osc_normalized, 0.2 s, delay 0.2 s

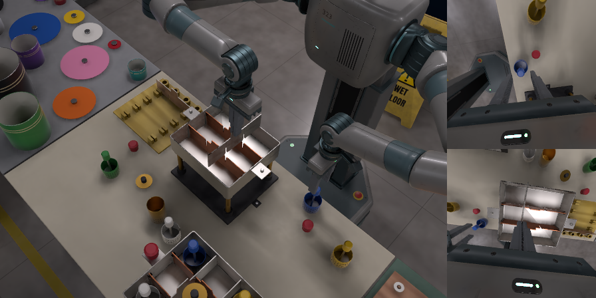R 519 -38 1096, 0 0 -100, -1 -100 0, 1. L 404 200 954, 1 0 -100, 100 0 1, 50. Base. Camera 1089 481 2111, -40 -40 -82, -71 70 1

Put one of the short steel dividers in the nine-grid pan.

[-0.007, 0.000, -0.031, 0.000, 0.000, 0.000, 1.00, 0.000, 0.000, 0.000, 0.000, 0.000, 0.000, 0.22, 0.000, 0.000, 0.000]
